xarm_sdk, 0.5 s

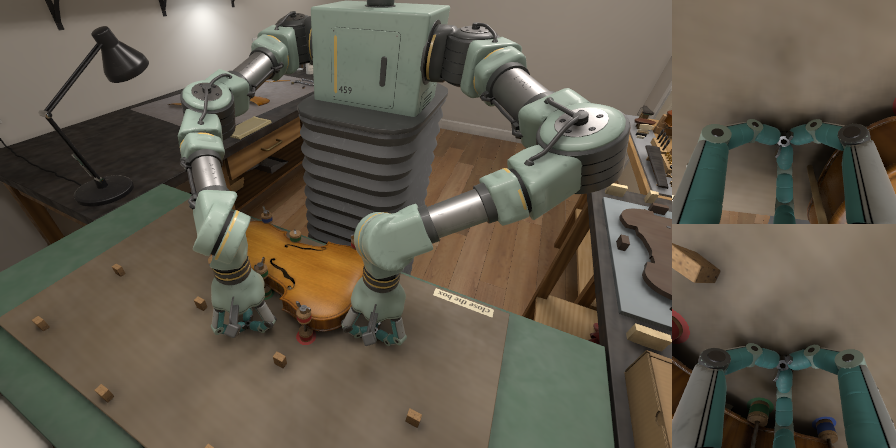R 593 -3 834, 0 0 -100, 13 -99 0, 9, tips 0 -14 132, 10 7 132, -10 6 132. L 490 221 834, 0 0 -100, 68 -73 0, 10, tips 0 14 132, 12 -7 132, -10 -5 131. Base. Camera 850 332 1392, -69 -37 -62, -47 88 0
right.set_servo_cartesian([593.4, -2.6, 834.1, -179.9, -0.3, 7.2])
right.set_gripper_position(56)
right.move_thumb(0.0, -14.4, 132.3)
right.move_index(10.0, 6.9, 132.3)
right.move_middle(-9.8, 6.0, 131.8)
left.set_servo_cartesian([489.8, 221.2, 833.6, -179.9, 0.1, 42.9])
left.set_gripper_position(62)
left.move_thumb(0.0, 14.4, 131.6)
left.move_index(12.0, -6.6, 131.8)
left.move_middle(-10.4, -4.9, 131.1)
base.move(0.0, 0.0, 0.0)

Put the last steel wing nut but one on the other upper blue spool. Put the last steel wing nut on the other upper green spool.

right.set_servo_cartesian([591.5, -7.4, 898.6, -180.0, -0.2, 11.6])
right.set_gripper_position(0)
right.move_thumb(0.0, -11.8, 131.3)
right.move_index(6.1, 2.8, 129.3)
right.move_middle(-7.1, 4.4, 129.9)
left.set_servo_cartesian([489.9, 218.8, 899.0, -180.0, 0.2, 44.3])
left.set_gripper_position(0)
left.move_thumb(0.0, 13.4, 130.8)
left.move_index(8.1, -5.4, 131.0)
left.move_middle(-7.9, -4.4, 130.6)
